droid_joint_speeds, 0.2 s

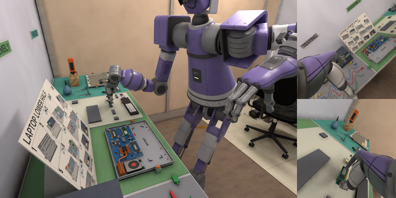R joints 21 9 17 117 -31 -112 70, 336 -417 53, 0 0 -100, -17 -99 0, 30, tips 15 15 125, 15 76 125, 7 44 63, -10 43 57. L joints 86 116 -58 127 113 -55 -14, 324 381 317, 0 0 -100, -90 44 0, 96, tips 15 12 123, 21 -106 124, 4 -106 125, -13 -107 122. Torso joints 475. Base. Camera 750 538 528, -54 -72 -43, -80 60 -1

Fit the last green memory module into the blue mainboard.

[-0.17, 0.10, -0.23, 0.27, 0.24, 0.12, -0.31, 0.85, 0.000, 0.000, 0.000, 0.000, 0.000, 0.000, 0.000, 0.000, 0.000, 0.000, 0.000, 0.000, -0.01, -0.01, -0.02, 0.00, -0.01, 0.01, 0.00, 0.00, 0.000, 0.000, 0.000, 0.000, 0.000, 0.000, 0.000, 0.000, 0.000, 0.000, 0.000, 0.000, 0.004, 0.000, 0.000, 0.00]
